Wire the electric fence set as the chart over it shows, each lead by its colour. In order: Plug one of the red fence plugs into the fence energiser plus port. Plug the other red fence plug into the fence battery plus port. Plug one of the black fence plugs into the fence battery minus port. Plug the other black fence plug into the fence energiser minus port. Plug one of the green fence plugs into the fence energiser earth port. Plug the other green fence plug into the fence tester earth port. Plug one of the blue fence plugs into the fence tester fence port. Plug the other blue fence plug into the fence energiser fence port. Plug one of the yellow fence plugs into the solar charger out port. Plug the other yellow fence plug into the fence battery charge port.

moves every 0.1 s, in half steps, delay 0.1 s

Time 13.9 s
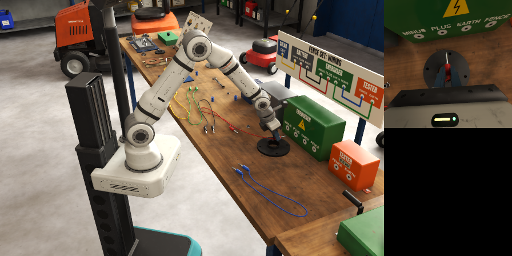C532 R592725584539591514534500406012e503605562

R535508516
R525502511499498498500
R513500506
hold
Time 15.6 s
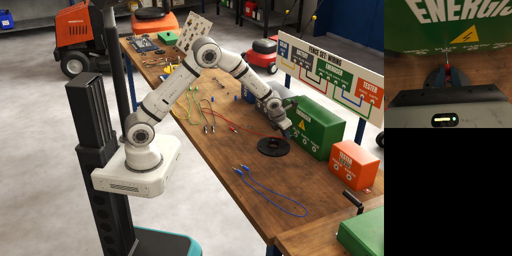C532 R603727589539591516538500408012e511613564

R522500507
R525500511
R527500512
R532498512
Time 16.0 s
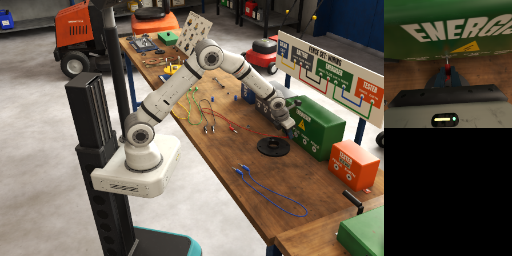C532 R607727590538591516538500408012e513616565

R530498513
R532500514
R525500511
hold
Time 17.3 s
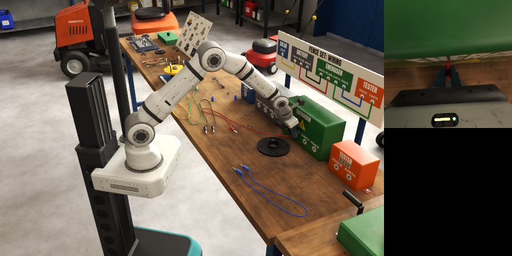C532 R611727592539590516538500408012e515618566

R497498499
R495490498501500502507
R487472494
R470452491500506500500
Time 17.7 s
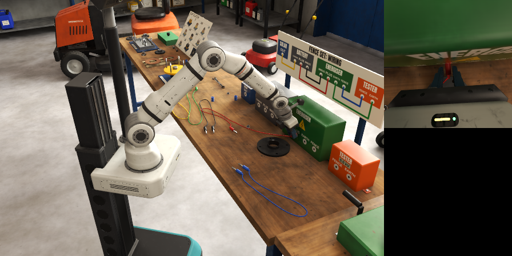C532 R610726592539591517538500408021e515617566

R448440490500518500500
R426444494500532500500
R406456496500546500500
R394472507498552501500
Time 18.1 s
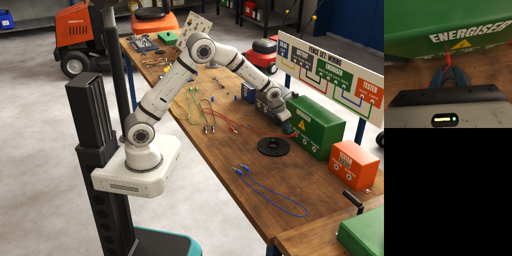C532 R600715590541591512527501404028e504607565

R397482521498552501500
R403492538500550500500
R407500555501552502500
R410504569501556502500
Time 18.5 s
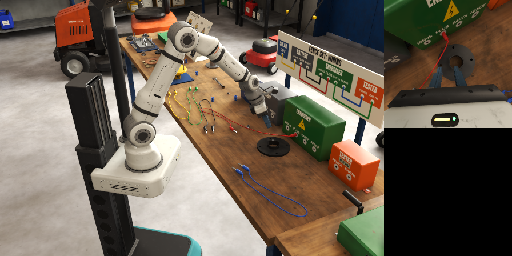C532 R579711594543590497491500400028e489598569

R415508580498558501500
R419512585498558501500
R422514588500558500500
R424512587502556499500
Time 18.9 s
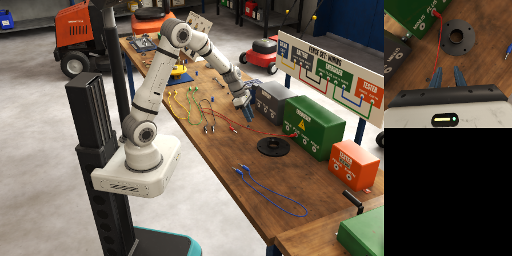C532 R562712609538590480453500412028e483598580

R429514582501552502500
R436514573501548502500
R445520561500542500500
R453524548500536500500
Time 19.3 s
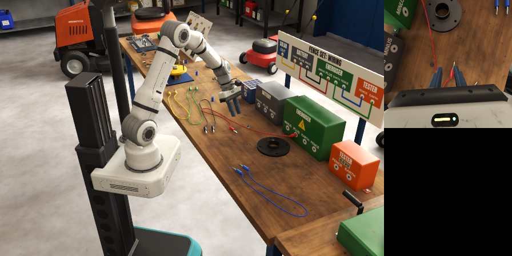C532 R547715626528590468424500436028e482603592

R468532530501528502500
R484536514501518502500
R496532499502510499500
R500522494
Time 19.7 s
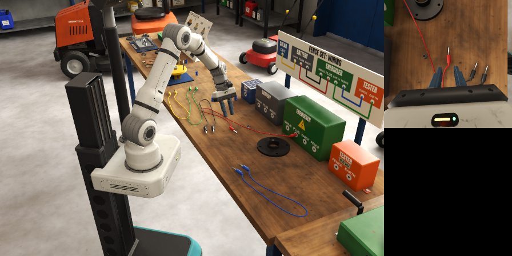C532 R540721633520591463412500453028e483608600

R502508493500502500500
hold
hold
R500500500
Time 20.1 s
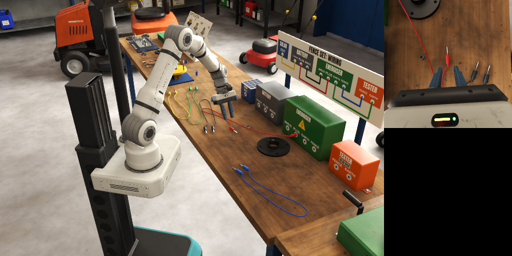C532 R540724632519591462411500455028e484609601

R501504497
R507514489
R512526479
R512534475501498502500
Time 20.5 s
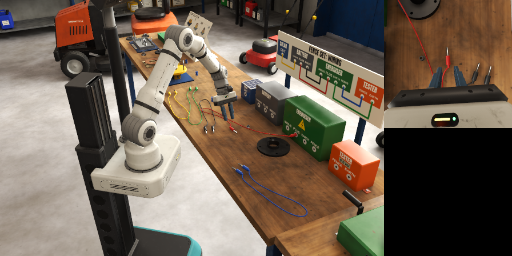C532 R541726631520591462411500455028e485610601

R511538475
R510534480
R507528485
R504522492
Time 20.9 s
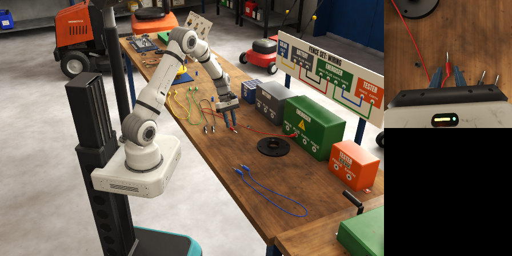C532 R543733626519591463411500454028e489612601

R501516496
R501508497
hold
hold
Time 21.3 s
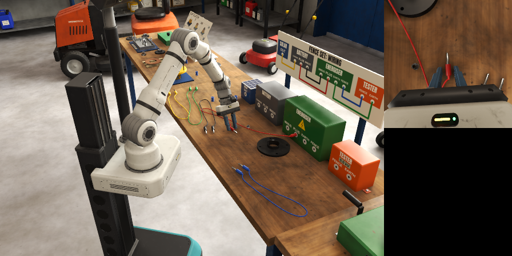C532 R544736625519591463411500454028e490614602

R500500500500500500472
hold
hold
hold
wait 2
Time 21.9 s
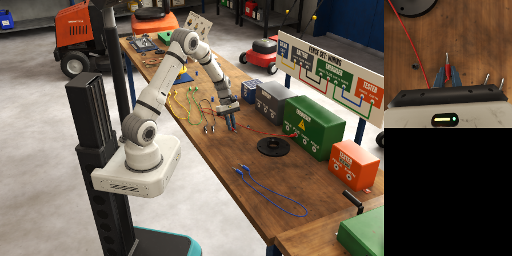C532 R544736625519591463411500454013e490614602

hold
hold
R500480500500496500500
R500462500500490500500
R501452502500478500500
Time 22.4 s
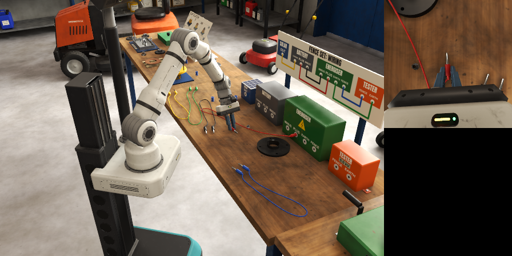C532 R544735625519591463412500453013e490613601

R503456503500466500500
R510456509500454500500
R513454514500448500500
R523460524500446500500
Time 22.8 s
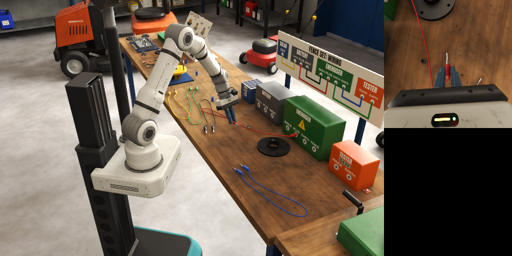C532 R545726626527591468424500435013e484607596

R530472532500446500500
R536486536500446500500
R538494538500444500500
R539500540502444499500
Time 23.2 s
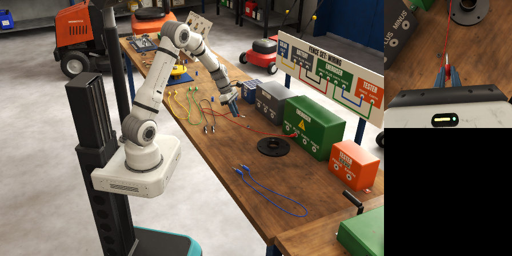C532 R550720632537591481455500411013e482603593

R541504539502446499500
R541508534500446500500
R541512533500446500500
R539516527502448499500
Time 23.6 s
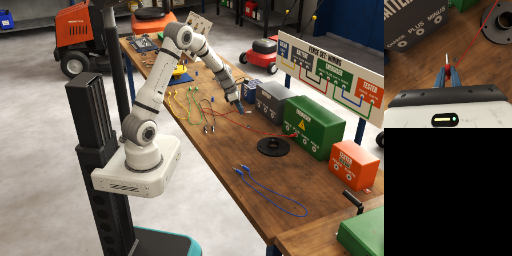C532 R558720640542591496493499400013e485605593

R535518522502452499500
R533518516500460500500
R532516514500466500500
R534516514500476500500
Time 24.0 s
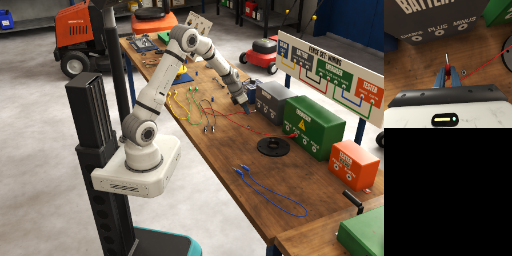C532 R566724645540591511526500404013e491608593

R534512514500486500500
R530508513500494500500
R522502509
R512500504
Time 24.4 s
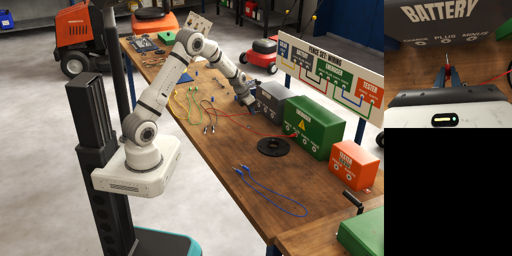C532 R573727648538591515538500407013e496612594

hold
hold
hold
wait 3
R510500503
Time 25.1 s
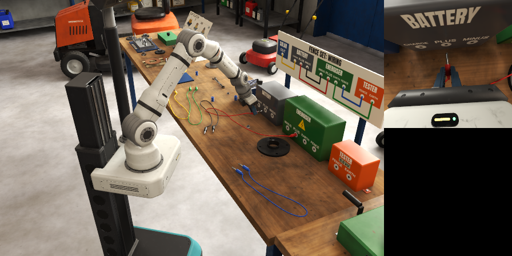C532 R574727648539591516538500407013e497613594

R519500506
R522500507
R519500506
R518498509
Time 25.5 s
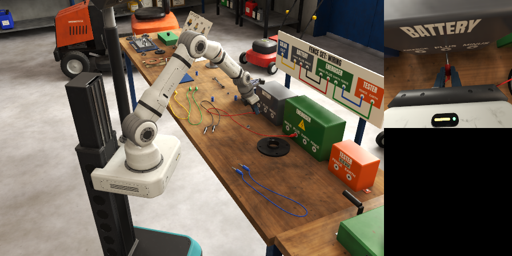C532 R578727649538591516538500407013e498615595

R518500509
R522500509
R524500509
R527500510
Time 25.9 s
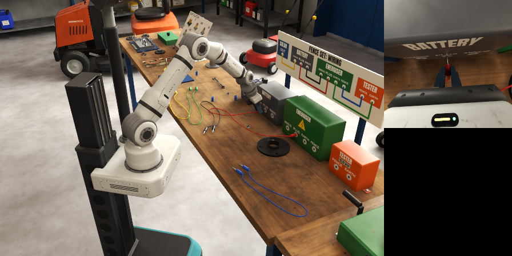C532 R582727651538591515538500407013e500617596

R532500512501500497500
R529500511
R532500512
R522500509
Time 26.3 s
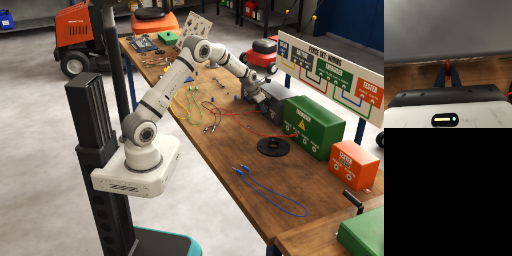C532 R586727653538591515538500407013e503620597

hold
hold
R507500502
R497500499
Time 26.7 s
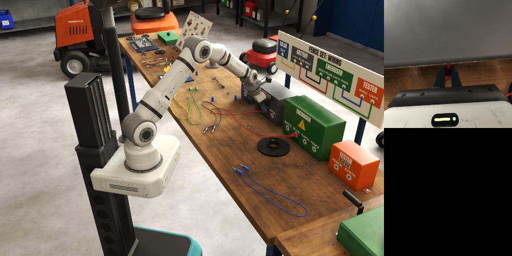C532 R586727653538591515538500407013e503621597

hold
hold
hold
R497500499500500500510
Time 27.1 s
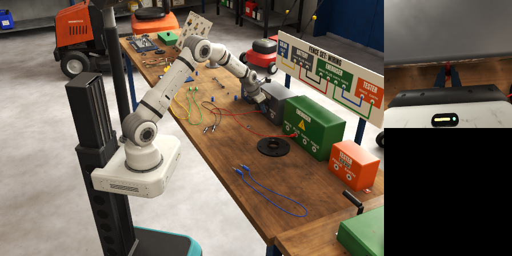C532 R586727653539591516538500407013e503620597

R497500499500500500508
R497498499
hold
R495488498500500500507
